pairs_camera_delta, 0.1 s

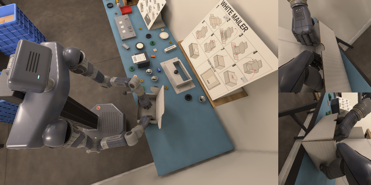R 82 225 974, 66 26 70, 4 -95 32, 4, tips 17 40 122, 21 59 124, 4 60 125, -13 61 121, -27 62 109. L 54 92 1046, 32 25 91, -29 -89 35, 31, tips 15 -24 124, 21 -70 125, 4 -70 125, -12 -71 122, -27 -73 109. Base. Camera 1824, -2 -38 -93

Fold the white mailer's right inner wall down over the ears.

R: position x=+0 y=-3 z=-3 rotation rx=+0.3 ry=+0.1 rz=+0.0 grip=-4 thumb thumb_x=+0 thumb_y=+30 thumb_z=-16 index index_x=-1 index_y=-14 index_z=-5 middle middle_x=+1 middle_y=-8 middle_z=-3 ring ring_x=+1 ring_y=-4 ring_z=-1 little little_x=+0 little_y=-2 little_z=-1 | L: position x=-1 y=+2 z=+11 rotation rx=+1.3 ry=-1.0 rz=+0.4 grip=+3 thumb thumb_x=+0 thumb_y=+0 thumb_z=+0 index index_x=+1 index_y=-7 index_z=+1 ring ring_x=+0 ring_y=+0 ring_z=+0 little little_x=+0 little_y=+0 little_z=+0 | base forward=+0 left=+0 turn_left=+0.0
